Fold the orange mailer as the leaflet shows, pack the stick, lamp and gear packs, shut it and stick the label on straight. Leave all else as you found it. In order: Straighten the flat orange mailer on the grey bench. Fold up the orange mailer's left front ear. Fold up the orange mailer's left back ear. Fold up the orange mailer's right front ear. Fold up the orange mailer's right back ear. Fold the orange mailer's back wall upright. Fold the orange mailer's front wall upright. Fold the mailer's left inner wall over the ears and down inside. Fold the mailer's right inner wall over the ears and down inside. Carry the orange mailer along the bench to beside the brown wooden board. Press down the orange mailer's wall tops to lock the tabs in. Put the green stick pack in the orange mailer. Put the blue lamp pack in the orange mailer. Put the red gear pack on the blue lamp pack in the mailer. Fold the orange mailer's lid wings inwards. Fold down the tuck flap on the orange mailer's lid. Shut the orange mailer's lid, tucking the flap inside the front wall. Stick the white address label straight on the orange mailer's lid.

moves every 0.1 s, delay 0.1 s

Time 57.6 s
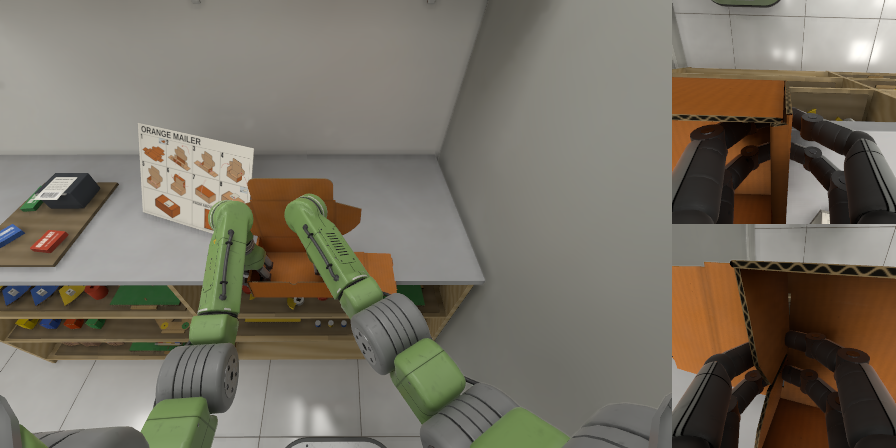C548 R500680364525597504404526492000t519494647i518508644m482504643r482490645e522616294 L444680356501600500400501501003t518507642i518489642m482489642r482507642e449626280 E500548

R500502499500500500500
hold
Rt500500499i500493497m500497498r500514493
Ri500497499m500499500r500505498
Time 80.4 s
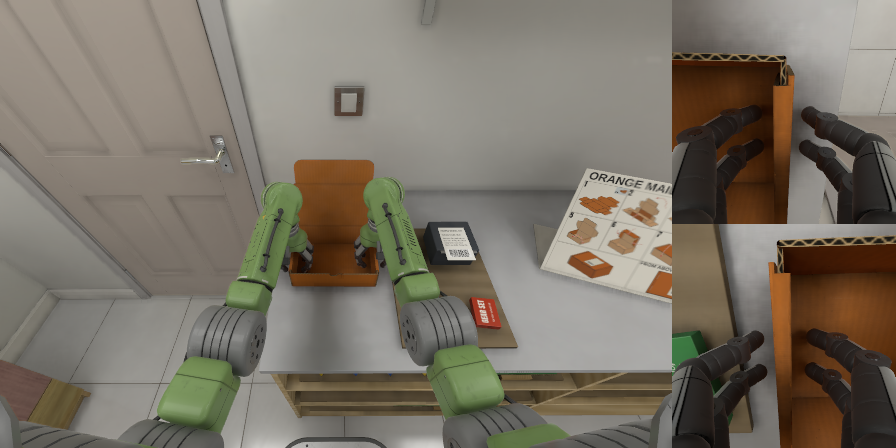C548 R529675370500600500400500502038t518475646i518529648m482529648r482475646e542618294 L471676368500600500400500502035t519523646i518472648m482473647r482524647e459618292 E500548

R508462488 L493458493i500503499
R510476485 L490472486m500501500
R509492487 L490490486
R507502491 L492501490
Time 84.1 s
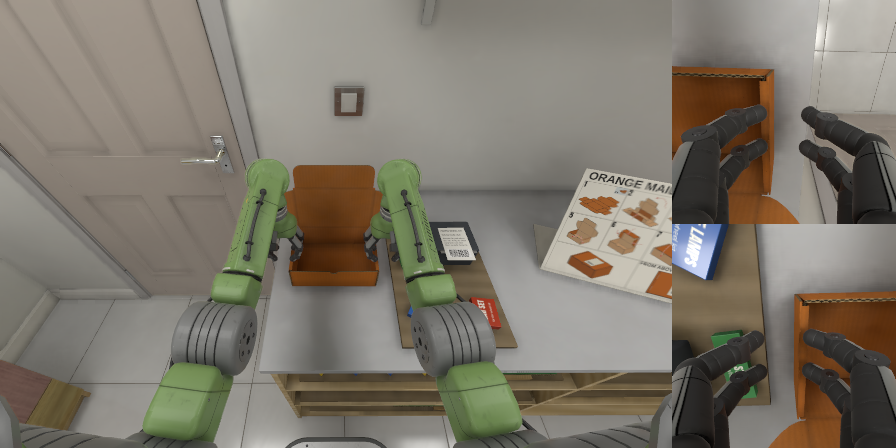C548 R534660364500600500400500501036t518474646i518526647m482526647r482474647e544613289 L467660365500600500400500501031t519523646i518476647m482476647r482524647e457611290 E500548

R506485504t500487500i500513500m500513500r500487500 L492484501501504497500
R518488513500497500500t500489500i500511500m500511500r500489500 L481483503502507493500
R530494523500494500500 L471486503502511490500
R536498529500494500500 L467487505502513489500
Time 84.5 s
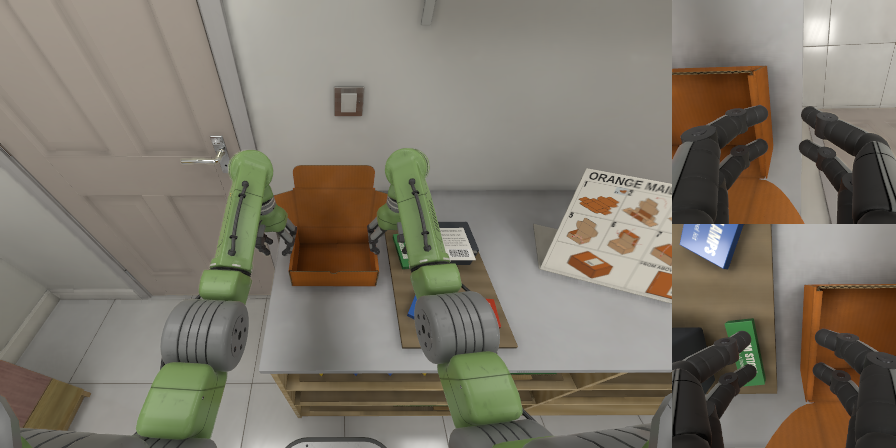C548 R542656371500600499400500497061t518461646i518538647m482538647r482462647e547609295 L459654367510600501401510512030t519523646i518477647m482476647r482523647e452609291 E500548

R535504528500494500500 L468488506502513488500
R526516519501496500500r500499500 L469489507501513488500
R515526509e505505505 L471489508502513489500e477492517
R506527503 L476490508504513490500
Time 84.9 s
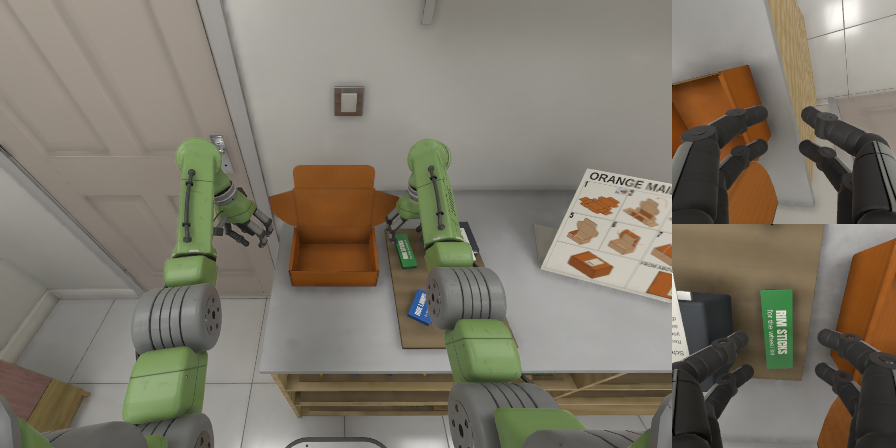C549 R553661379499600499400499491063t518460646i518539646m482539647r482461647e551607302 L448649369526597500408525529030t519523646i518477647m482476647r482523647e444605293 E500548

R501521499501499499500 L480492509505514491500
R500511498 L482494511506514492500
R500503499501500500500 L485495512507514493500
R500500499 L487497514507515493500
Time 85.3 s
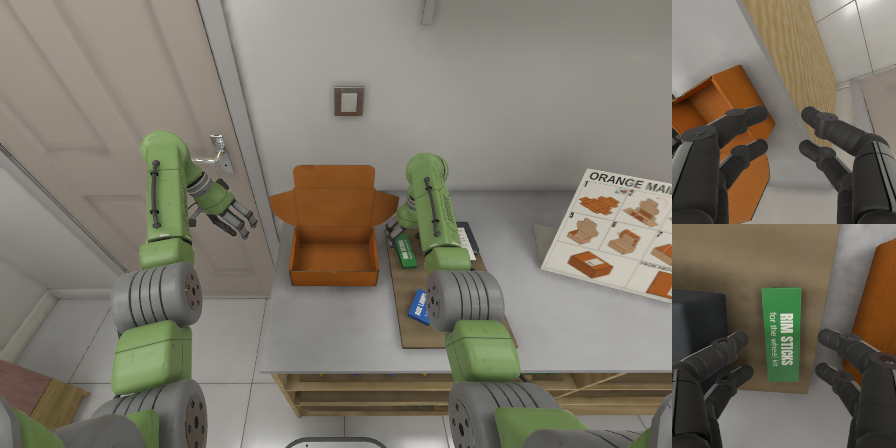C548 R554668380500600500401500490063t518460646i518539646m482539647r482461647e552610302 L439646375539592500420534550030t519523646i518477647m482476647r482523647e436602300 E500548

L487497515507514493500
L488496513506512493500
L491497510505511495500
L495498505504506497500
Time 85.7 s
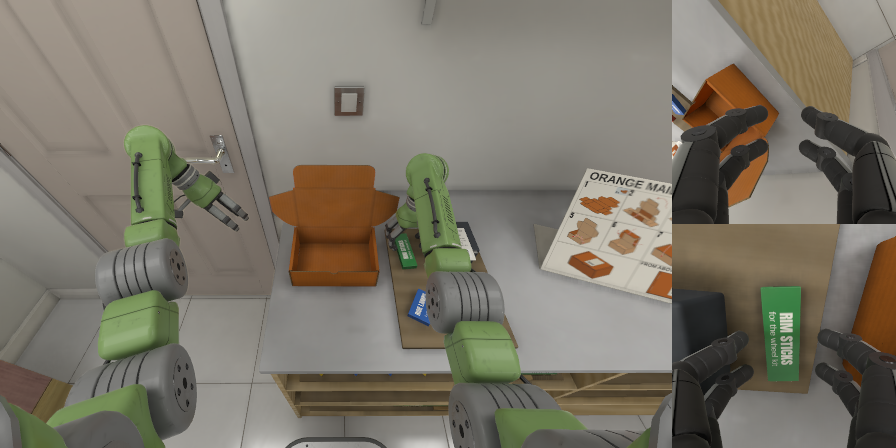C548 R554668379500600500400500490063t518460646i518539646m482539647r482461647e552610302 L434645381549587499437536568030t519523646i518477647m482476647r482523647e429598308 E500548

hold
hold
hold
hold
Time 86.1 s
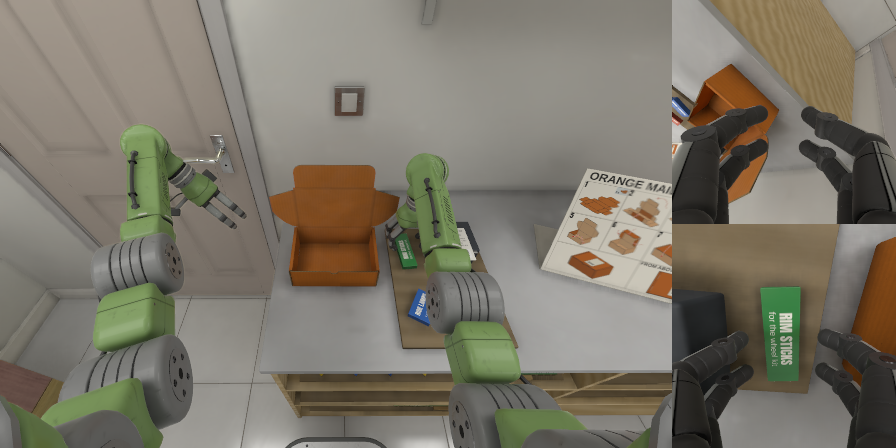C548 R554668379500600500400500490063t518460646i518539646m482539647r482461647e552610302 L433645382550586500440536571030t519523646i518477647m482476647r482523647e427597310 E500548

hold
R501500499
R501500499
Re501509505
Re500509505 L502499498
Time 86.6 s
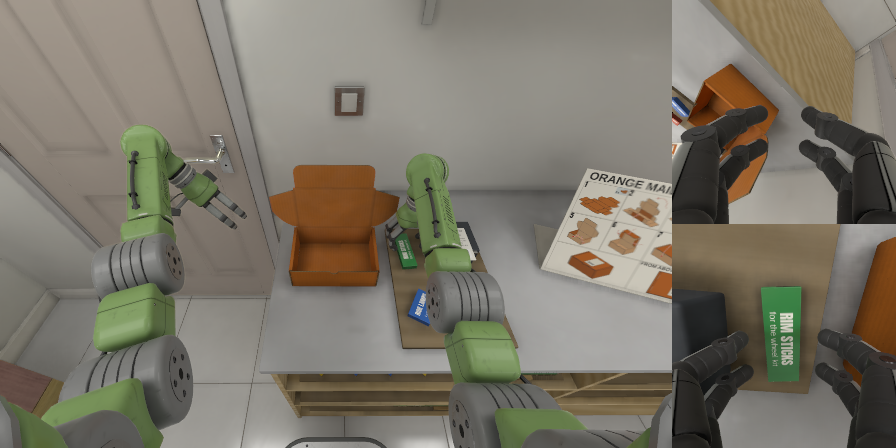C548 R554668379500600500400500490063t518460646i518539646m482539647r482461647e552610302 L433645382550586500439536571030t519523646i518477647m482476647r482523647e428597310 E500548

hold
Re501504504
Re501504504
Re501504504
R501503498t500501500i500498500m500498500r500502500
R501511498t500510499i500485498m500485498r500515498
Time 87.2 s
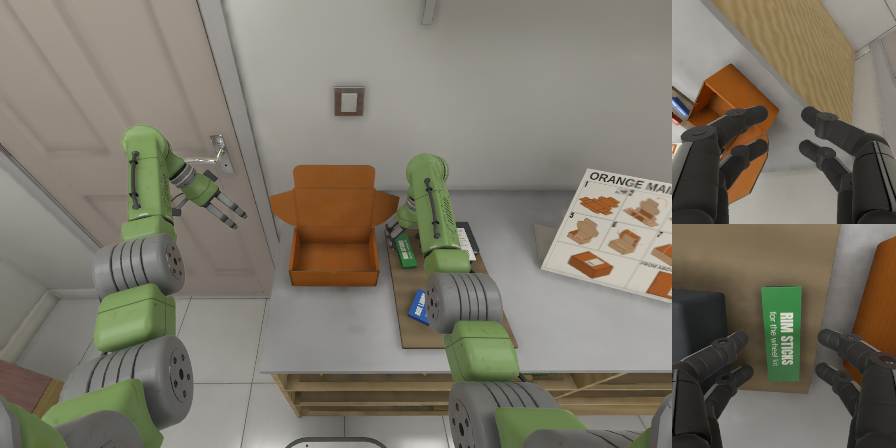C548 R554668380500600500400500490063t518460646i518539646m482539647r482461647e552612302 L433645382550586500439536571030t519523646i518477647m482476647r482523647e428597310 E500548

R501516499t500502500i500498500m500498500r500502500
R501516499t500510499i500488498m500488498r500513498
R501515499t500498501i500505501m500505501r500495501
R501514498
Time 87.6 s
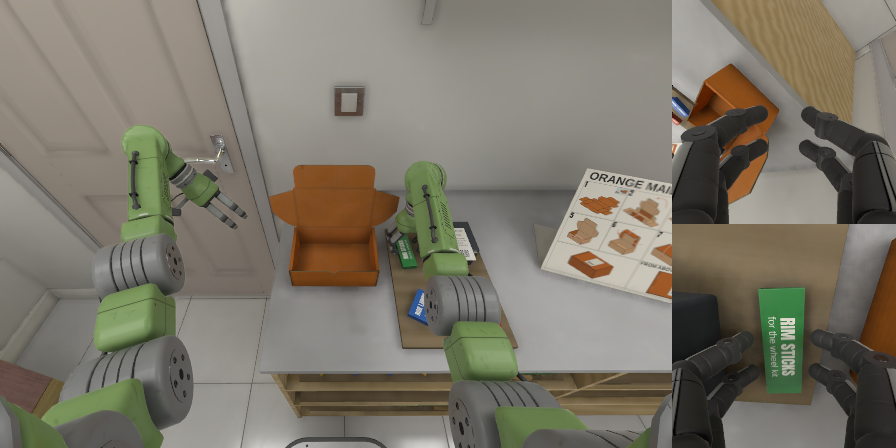C548 R554674379500600500400500490049t518467646i518531646m482531646r482469646e552614302 L433645382550586500439536571030t519523646i518477647m482476647r482523647e428597310 E500548

R501509498m500507501
hold
hold
Ri500501500m500502500
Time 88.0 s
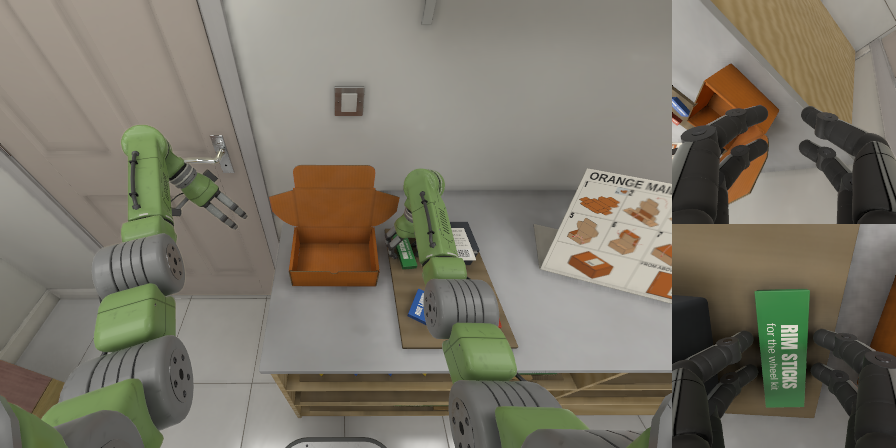C548 R554678380500600500400500490055t518464647i518535647m482535647r482465647e552616302 L433645382550586500439536571030t519523646i518477647m482476647r482523647e428597310 E500548

Rr500498500
Rt500505500i500495500m500495500r500505500
Rm500495500
Rt500505500i500495500m500495500
Rt500506500i500495500m500495500r500505500
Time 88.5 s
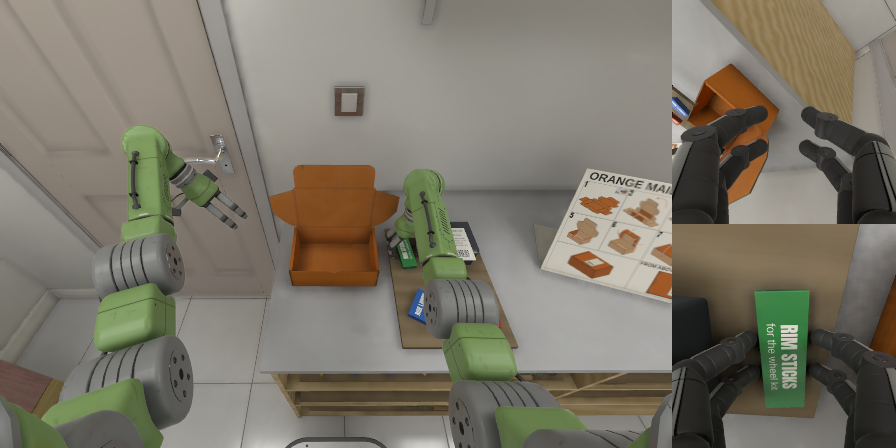C548 R554678379500600500400500490048t518468647i518532647m482532647r482468647e552616302 L433645383550586500439536571030t519523646i518477647m482476647r482523647e428597310 E500548

Rt500506500i500495500m500495500r500505500
Rt500506500i500495500m500495500r500505500
Rt500501500i500499500m500495500r500505500
Rm500500499r500505500
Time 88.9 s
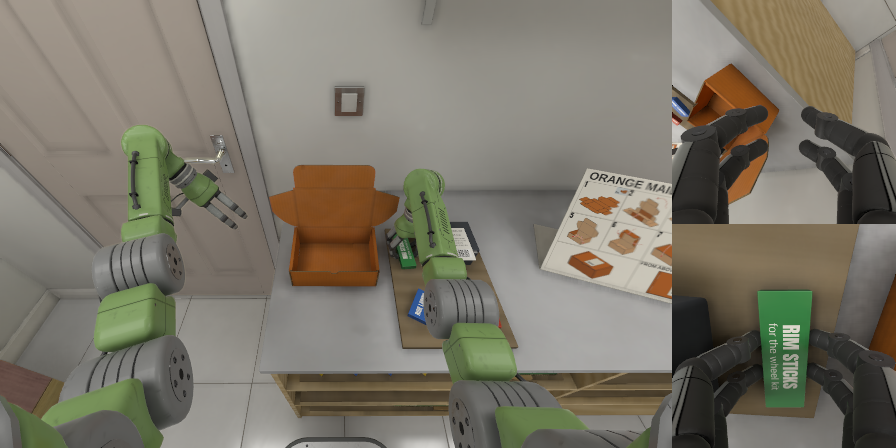C548 R554678380500600500400500490040t518473647i518529647m482529647r482472647e552616302 L433645383550586500439536571030t519523646i518477647m482476647r482523647e428597310 E500548

Rt500505499i500494499m500495499r500505499
Rt500509497i500489497m500489497r500509497
Rt500512496i500484496m500484496r500514496
hold
Rt500510497
R501500499i500486497r500512497
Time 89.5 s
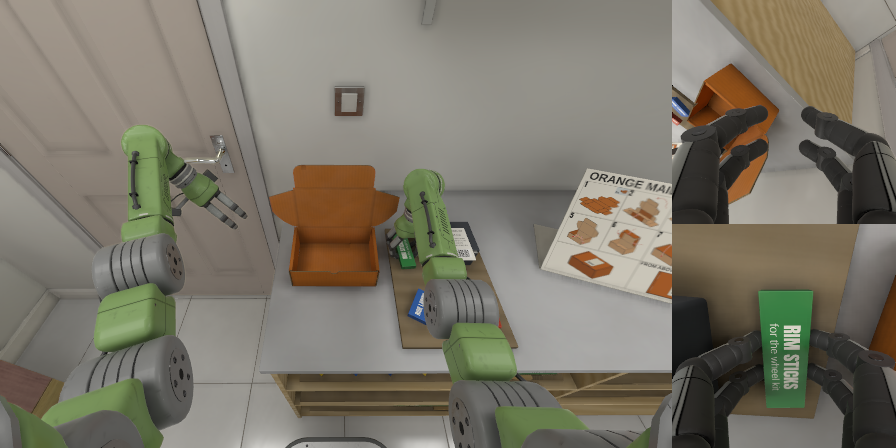C548 R554679380500600500400500490037t518475646i518528646m482528646r482474646e552616302 L433645383550586500439536571030t519523646i518477647m482476647r482523647e428597310 E500548

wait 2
R501490499
R501479497
R500471490500501500500
R500469479
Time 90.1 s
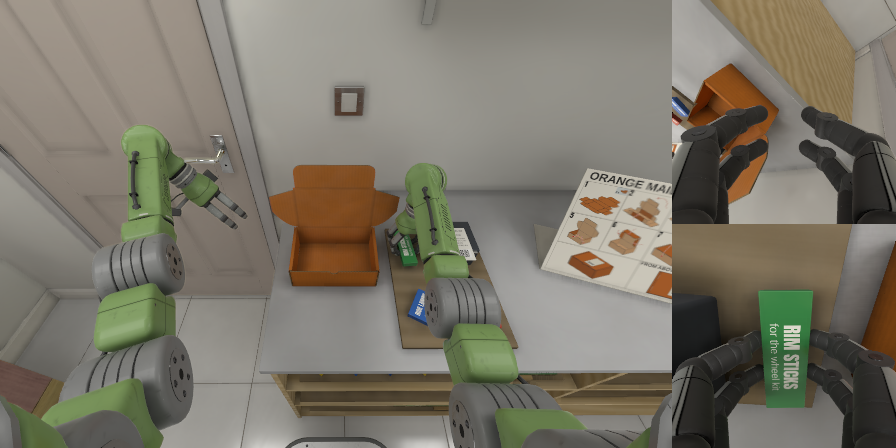C549 R554671378500600500400500491037t518475646i518528646m482527646r482474646e552614300 L433645382550586499439536571030t519523646i518477647m482476647r482523647e428597309 E500548

R500472465500501500500
R500477454
R500480450499501500500
R497482453499502500500
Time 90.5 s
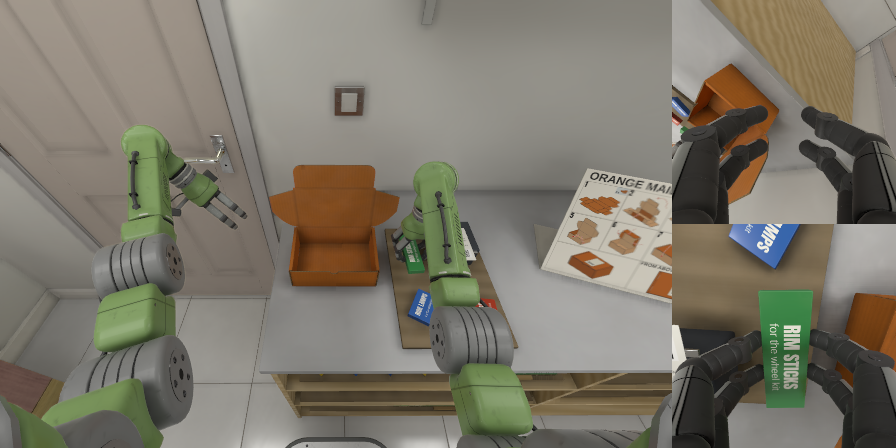C548 R554661363500600501400501492037t518475646i518528646m482527646r482474646e552615289 L433645382550586499440536571030t519523646i518477647m482476647r482523647e428597310 E500548

R489486464
R480489478498502501500
R468494495
R458498508499501500500
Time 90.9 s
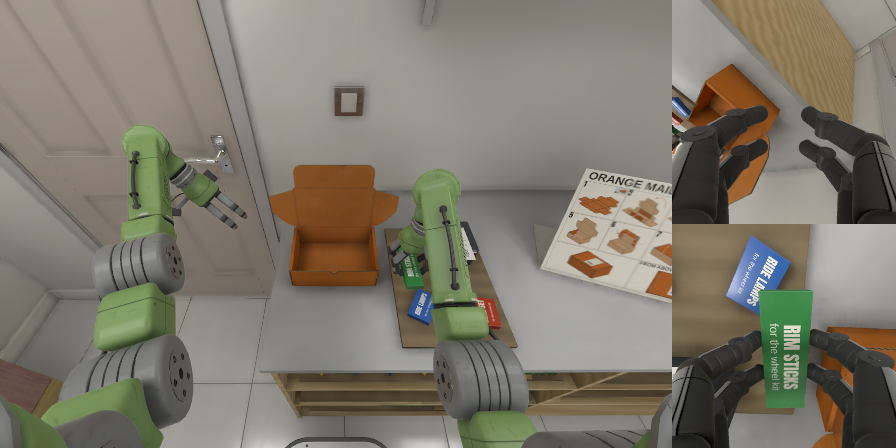C548 R547656351500600501400500495037t518475646i518528646m482527646r482474646e550614276 L433645383550586499439536571030t519523646i518477647m482476647r482523647e428597310 E500548

R453500515499502500500
R450500518e481495524 Le500499501
R450500519500501501500
R450500519501502501500
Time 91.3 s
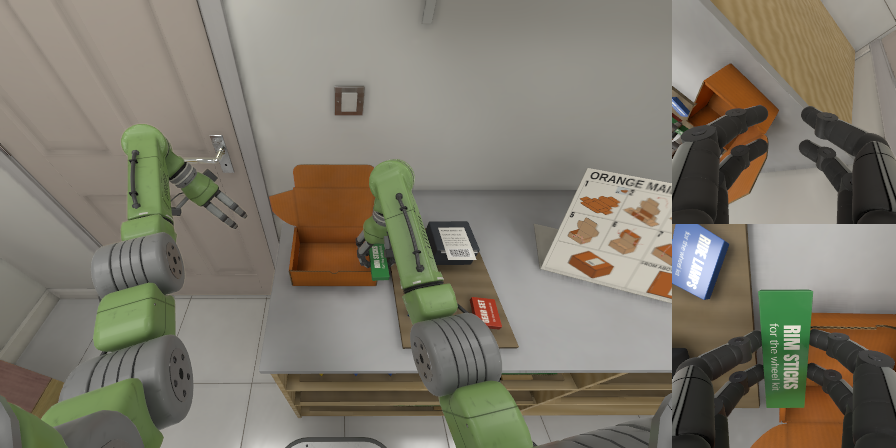C548 R527656358501600499400501497037t518475646i518528646m482527646r482474646e543610283 L433644383550586499439536571030t519523646i518477647m482476647r482523647e428596310 E500548

R450500519
R451500518501501501500
R453500518501501501500i500485496
R456500517501502501500
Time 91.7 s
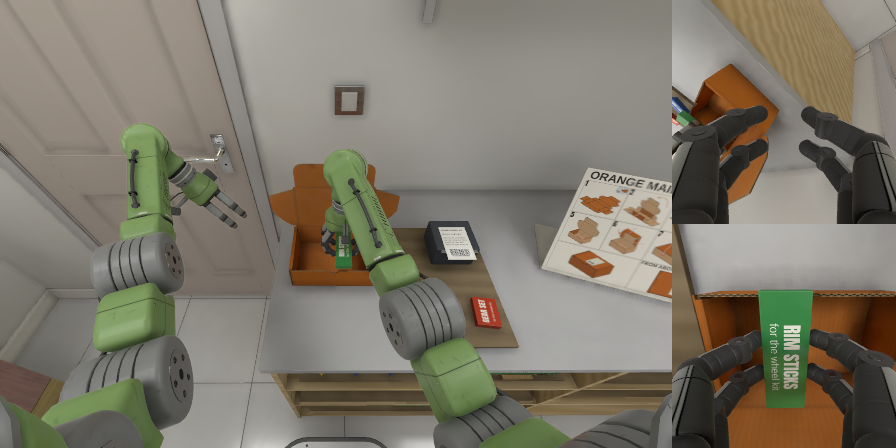C548 R502656368501600499400501499037t518475646i518528646m482527646r482474646e529603296 L433644383550586500439536571030t519523646i518477647m482476647r482523647e428596310 E500548

R466500513
R478499509
R490499504
hold
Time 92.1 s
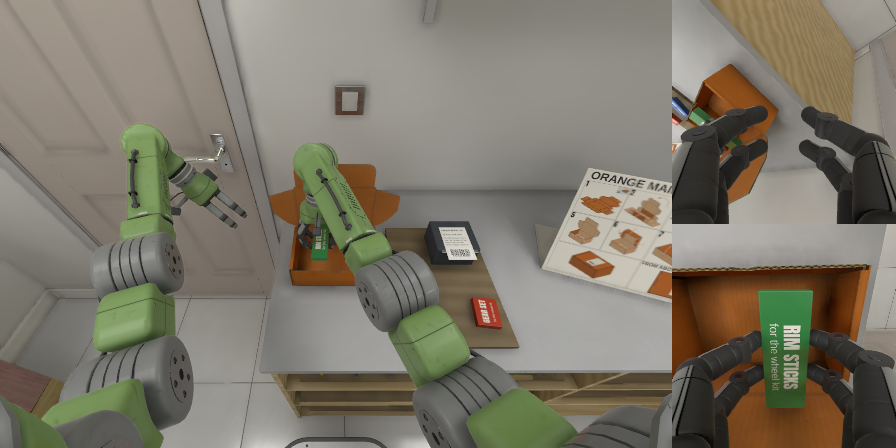C549 R491656372500600499400500501037t518475646i518528646m482527646r482474646e523599302 L434644382550586500439536571030t519523646i518477647m482476647r482523647e428596309 E500548

hold
hold
hold
hold
R501510499
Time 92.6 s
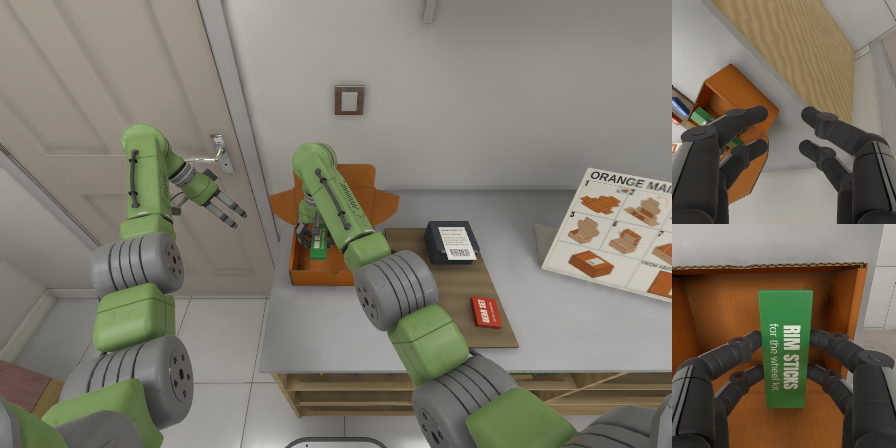C548 R491656372500600500400500501037t518475646i518528646m482527646r482474646e523599302 L434644382550586500439536571030t519523646i518477647m482476647r482523647e428596310 E500548

R501522499
R502533499
R502539499
R502536498
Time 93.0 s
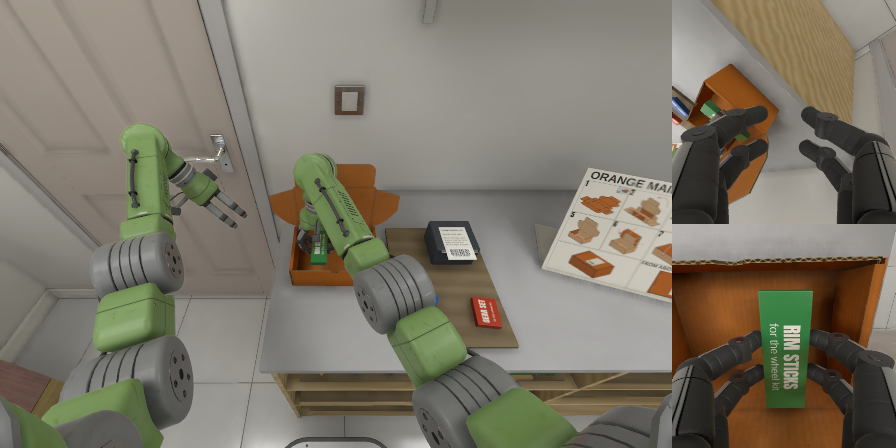C548 R491667373500600499400500501037t518475646i518528646m482527646r482474646e523605302 L434644382550586500439536571030t519523646i518477647m482476647r482523647e428596310 E500548

R501528498
R501520498
R501514498
R501506499
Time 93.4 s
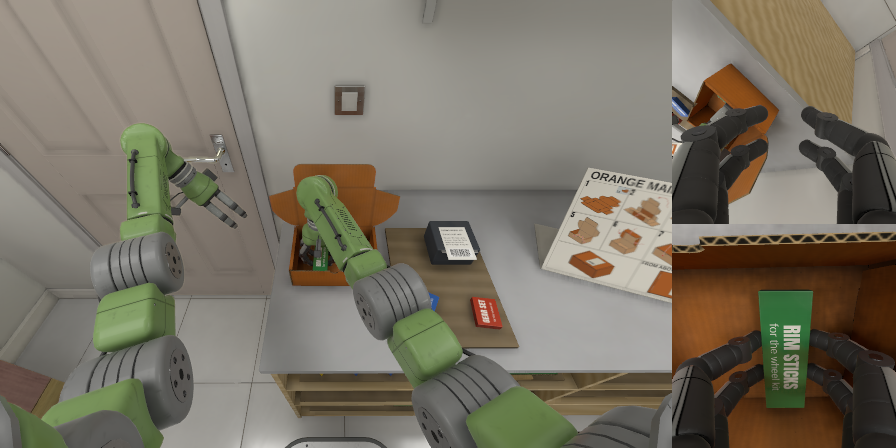C548 R491679372500600499400500501037t518475646i518528646m482527646r482474646e523609302 L434644382550586500439536571030t519523646i518477647m482476647r482523647e428596309 E500548

hold
hold
hold
Rt500505499i500493499m500493499r500506499
Rt500501500i500499500m500499500r500501500
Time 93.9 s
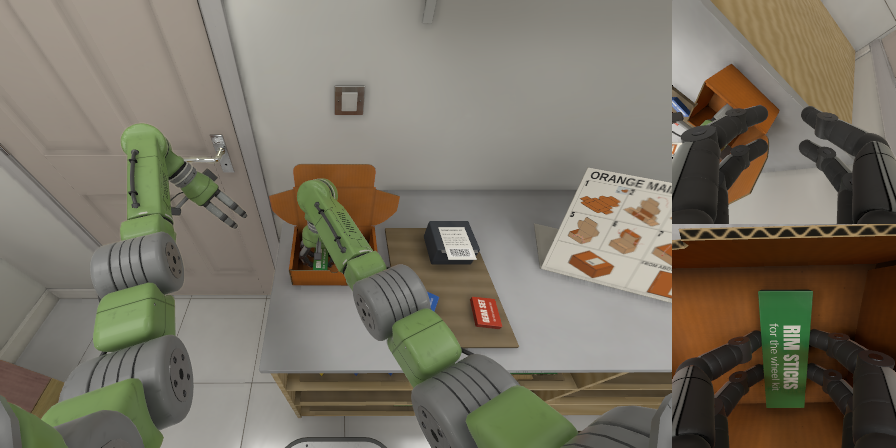C548 R491680373500600500400500501038t518475647i518529647m482528647r482474646e523609302 L434644383550586500439536571030t519523646i518477647m482476647r482523647e428596310 E500548

Rt500499500i500501500m500501500r500499500
Rt500498500i500502500m500501500r500498500
Rt500498500i500502500m500502500r500498500
Rt500497500i500503500m500503500r500497500
Rt500493500i500506500m500506500r500493500
Rt500492500i500507500m500507500r500492500
Rt500493499i500507500m500507500r500493500
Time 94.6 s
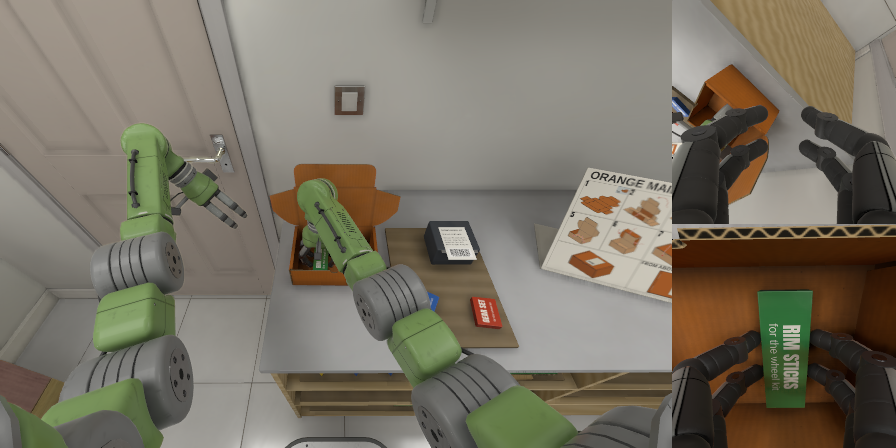C548 R491680373500600500400500501046t518470647i518532646m482531646r482470646e523609302 L434644383550586500439536571030t519523646i518477647m482476647r482523647e428596310 E500548

Rt500497500r500495500
Rt500501500m500504500
Rr500497501
Rr500498501
Rt500501500i500501501m500500501
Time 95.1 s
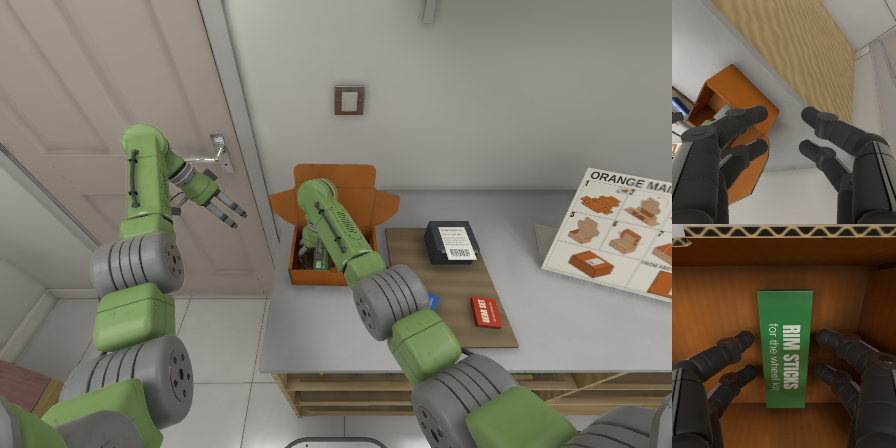C548 R491680373500600500400500501057t518466646i518538646m482538646r482464646e523609302 L434644383550586500439536571030t519523646i518477647m482476647r482523647e428596310 E500548

Ri500499500m500497500r500499501
R501500498t500496500i500502500m500499500r500495501
R501492498t500491500i500509500m500506500r500489500
R501480498t500489500i500510500m500509500r500485500
R501465499500500500500t500492500i500506500r500492499
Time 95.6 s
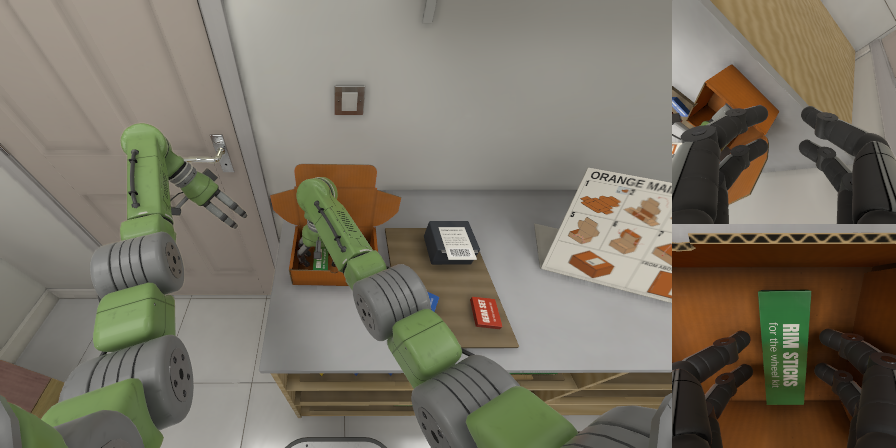C548 R491676373500600500400500501071t518458647i518545647m482542647r482455647e523608302 L434644382550586499439536571030t519523646i518477647m482476647r482523647e428596310 E500548

R502455498r500499500e499483501
R507453495500501500500r500502500e502486501
R514459491499503500500
R527475484499506500500
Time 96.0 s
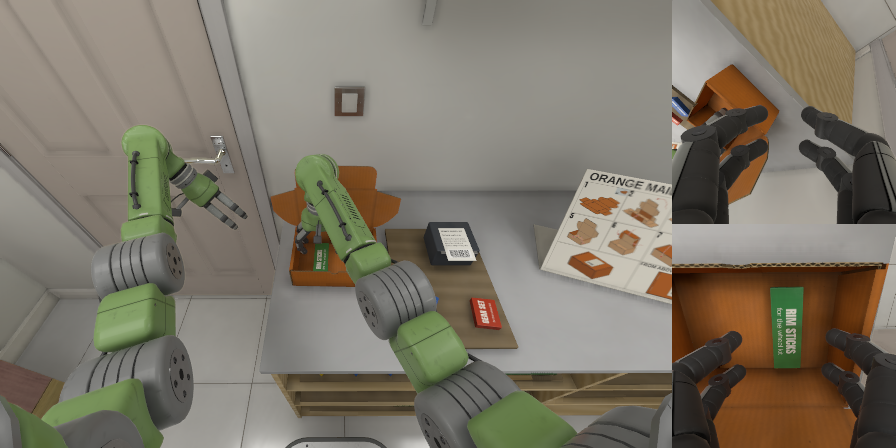C548 R494659371500600500400500503077t518454647i518547647m482546646r482453647e525604300 L434646382550586499439536571030t519523646i518477647m482476647r482523647e428597310 E500548

R541490477499508500500
R548498472499510500500
R549499472499510499500
R549499472499510499500
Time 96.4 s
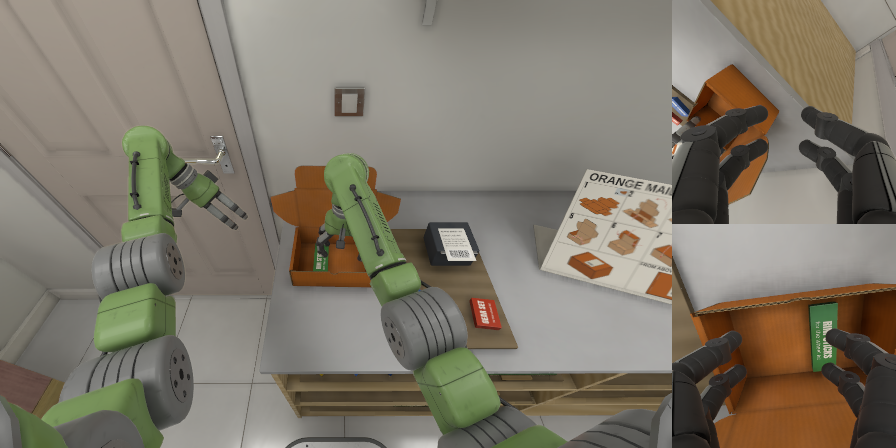C548 R512656360500600500401500516077t518454647i518547647m482546646r482453647e536609287 L434645382550586499440536571030t519523646i518477647m482476647r482523647e428597310 E500548

R549500472499510500500
R549500472499511500500
R549500472499511499500e519509473
R548500472499510499500
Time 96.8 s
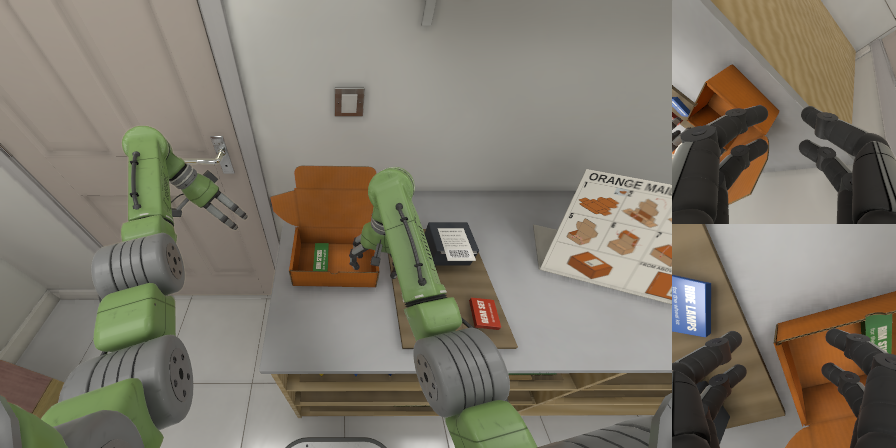C548 R533655349499600501405499531077t518454647i518547647m482546646r482453647e545612274 L433645383550586499440536571030t519523646i518477647m482476647r482523647e428597310 E500548

R549500472499510499500
R548500473499510499500
R546503473499510500500
R535514479499508500500
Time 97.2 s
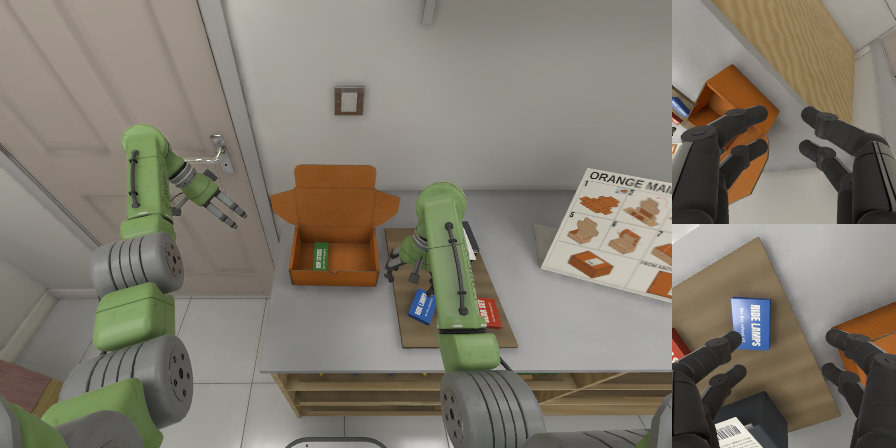C548 R553655337499600501411499545077t518454647i518547647m482546646r482453647e551614263 L433645383550586499439536571030t519523646i518477647m482476647r482523647e428596310 E500548

R522527487499504499500
R511529494499502499500
R503524498
R501514499
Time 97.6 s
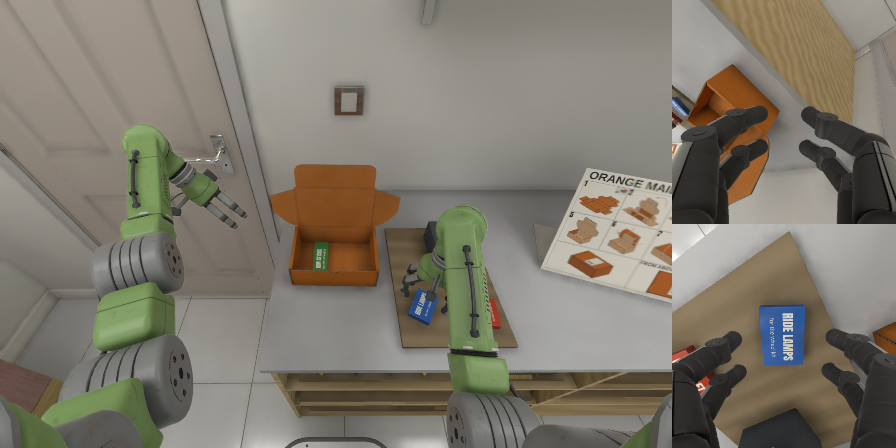C548 R558665334500600499413500549077t518454647i518547647m482546646r482453647e552619259 L433645383550586500439536571030t519523646i518477647m482476647r482523647e428596310 E500548

R500505498
R500500498501500500500
hold
hold
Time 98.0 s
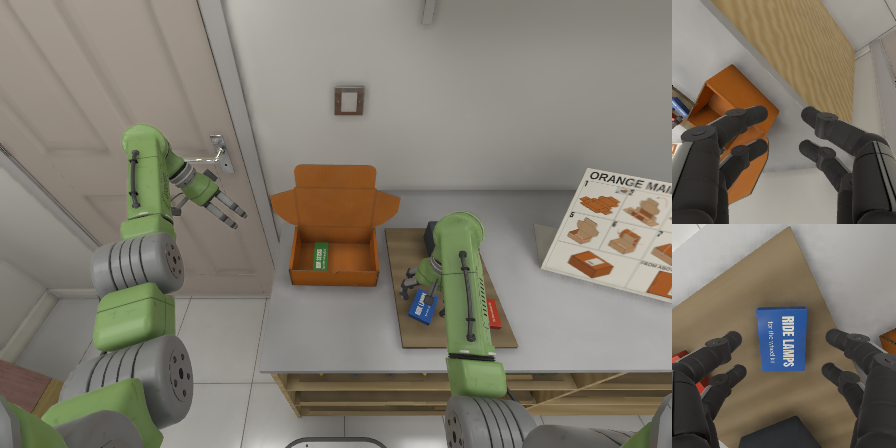C548 R558668334500600500413500549077t518454647i518547647m482546646r482453647e552621259 L433645383550586500439536571030t519523646i518477647m482476647r482523647e428597310 E500548

R501507499t500502500i500498500m500498500r500501500
R502515500i500497500m500497500r500503500
R502517500t500506500i500491500m500491500r500509500
R501516499t500501500i500499500m500499500r500501500
